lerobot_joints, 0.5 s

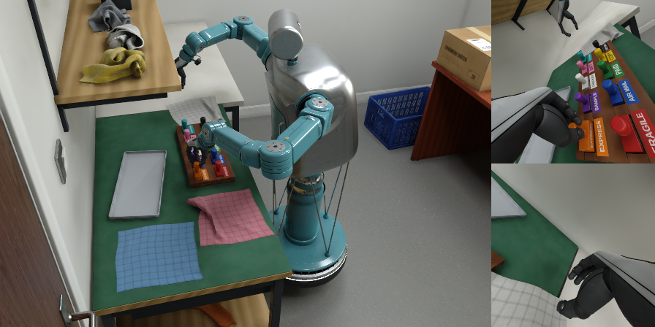R joints 127 82 -111 119 -112 65 -133, 511 -388 937, 0 0 -100, 100 -9 0, 44, tips 15 17 125, 22 76 125, 4 77 125. L joints 107 51 -101 118 80 -45 11, 493 116 882, 4 0 -100, -50 86 -2, 9, tips 14 -34 124, 21 -53 125, 4 -63 125. Torso joints 207. Base. Camera 660 1445 1901, -20 -77 -61, -97 25 1
{"right_j1.pos": 127.0, "right_j2.pos": 82.0, "right_j3.pos": -110.6, "right_j4.pos": 118.9, "right_j5.pos": -111.6, "right_j6.pos": 64.8, "right_j7.pos": -132.8, "right_grip.pos": 46, "right_thumb_x.pos": 14.9, "right_thumb_y.pos": 17.4, "right_thumb_z.pos": 124.5, "right_index_x.pos": 21.7, "right_index_y.pos": 75.8, "right_index_z.pos": 125.3, "right_middle_x.pos": 3.8, "right_middle_y.pos": 76.5, "right_middle_z.pos": 125.2, "left_j1.pos": 106.6, "left_j2.pos": 50.7, "left_j3.pos": -100.6, "left_j4.pos": 117.9, "left_j5.pos": 79.9, "left_j6.pos": -44.8, "left_j7.pos": 10.8, "left_grip.pos": 9, "left_thumb_x.pos": 14.5, "left_thumb_y.pos": -34.1, "left_thumb_z.pos": 124.0, "left_index_x.pos": 20.6, "left_index_y.pos": -52.9, "left_index_z.pos": 124.6, "left_middle_x.pos": 3.8, "left_middle_y.pos": -63.0, "left_middle_z.pos": 125.0, "t1.pos": 207.2, "forward.pos": 0.0, "left.pos": 0.0, "turn_left.pos": 0.0}

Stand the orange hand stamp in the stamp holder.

{"right_j1.pos": 127.0, "right_j2.pos": 81.9, "right_j3.pos": -110.7, "right_j4.pos": 118.9, "right_j5.pos": -111.6, "right_j6.pos": 64.8, "right_j7.pos": -132.8, "right_grip.pos": 46, "right_thumb_x.pos": 15.0, "right_thumb_y.pos": 17.6, "right_thumb_z.pos": 124.2, "right_index_x.pos": 21.7, "right_index_y.pos": 76.0, "right_index_z.pos": 125.3, "right_middle_x.pos": 3.8, "right_middle_y.pos": 76.9, "right_middle_z.pos": 125.1, "left_j1.pos": 106.3, "left_j2.pos": 51.6, "left_j3.pos": -100.7, "left_j4.pos": 119.9, "left_j5.pos": 75.9, "left_j6.pos": -44.3, "left_j7.pos": 14.0, "left_grip.pos": 0, "left_thumb_x.pos": 13.5, "left_thumb_y.pos": -46.3, "left_thumb_z.pos": 120.8, "left_index_x.pos": 20.4, "left_index_y.pos": -50.8, "left_index_z.pos": 123.7, "left_middle_x.pos": 4.6, "left_middle_y.pos": -52.9, "left_middle_z.pos": 120.9, "t1.pos": 207.2, "forward.pos": 0.0, "left.pos": 0.0, "turn_left.pos": 0.0}
